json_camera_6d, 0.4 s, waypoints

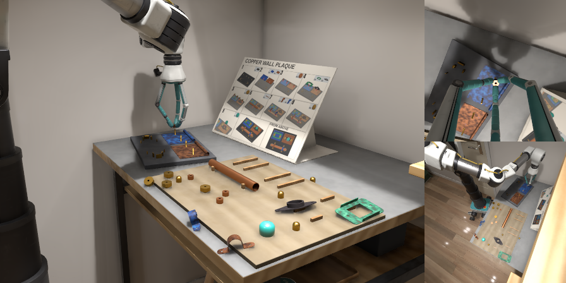R -129 -60 1390, 1 96 29, 95 -10 31, 10, tips 0 -11 199, 11 6 199, -9 6 199. Base. Camera 406, -1 -96 -29
{"arm": {"position": [-0.129, -0.060, 1.390], "rotation": [-0.321, -0.275, 0.906, 0.947, -0.099, 0.306], "gripper": 0.010, "thumb": [0.000, -0.011, 0.199], "index": [0.011, 0.006, 0.199], "middle": [-0.009, 0.006, 0.199]}, "base": [0.000, 0.000, 0.000]}

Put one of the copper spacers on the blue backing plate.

{"arm": {"position": [-0.130, -0.052, 1.392], "rotation": [-0.321, -0.275, 0.906, 0.947, -0.099, 0.306], "gripper": 0.000, "thumb": [0.000, -0.001, 0.196], "index": [-0.003, -0.002, 0.194], "middle": [0.004, 0.000, 0.193]}, "base": [0.000, 0.000, 0.000]}
